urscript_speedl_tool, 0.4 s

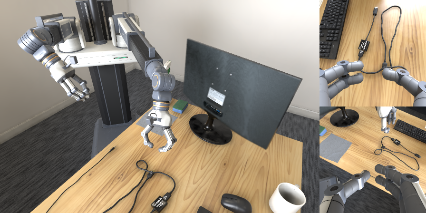R -289 374 589, 60 78 -17, -9 -15 -98, 8, tips 0 -13 145, 12 12 147, -12 12 147. L -18 517 440, -11 86 -50, -86 17 49, 30, tips 0 24 129, 12 -23 131, -12 -23 131. Camera 680, -1 59 81, 100 1 0

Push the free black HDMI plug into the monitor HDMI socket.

speedl(in_tool([-0.033, 0.006, 0.037, -0.28, 0.11, 0.65]), a=5) # right
rq_move(237) # right
set_thumb([0.000, 0.000, 0.000]) # right
set_index([0.000, 0.000, 0.000]) # right
set_middle([0.000, 0.000, 0.000]) # right
speedl(in_tool([0.018, 0.061, 0.090, -0.03, 0.08, 0.15]), a=5) # left
rq_move(194) # left
set_thumb([0.000, 0.000, 0.000]) # left
set_index([0.000, 0.000, 0.000]) # left
set_middle([0.000, 0.000, 0.000]) # left
